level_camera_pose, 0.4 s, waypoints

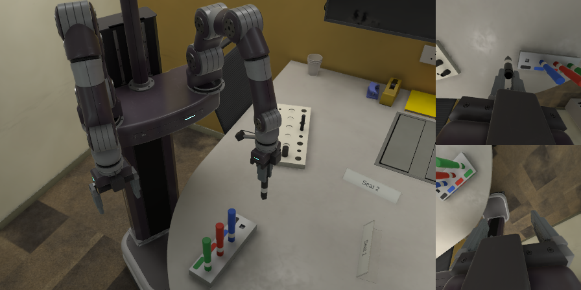R -283 866 776, 0 100 0, -84 0 -54, 94. L 135 965 963, 2 100 0, -64 1 -77, 18. Base. Camera 1184, -1 65 76, 100 1 0
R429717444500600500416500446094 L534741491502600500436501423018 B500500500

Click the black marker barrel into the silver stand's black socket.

L517740477501600500434500425000
